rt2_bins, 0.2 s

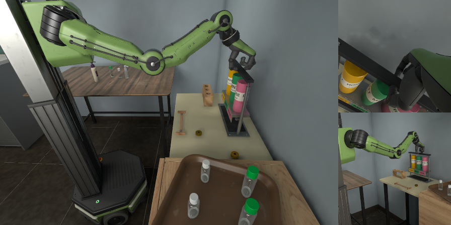R 722 -333 1029, -1 -2 -100, 92 -38 0, 11, tips 19 29 107, 19 64 108, 6 45 62, -10 43 56. Base. Camera 236 -906 1292, 23 81 -55, 95 -30 -6

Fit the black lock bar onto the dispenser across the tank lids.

0 128 128 126 128 128 128 255 128 128 128 128 128 128 128 128 128 128 128 128 128 128 128
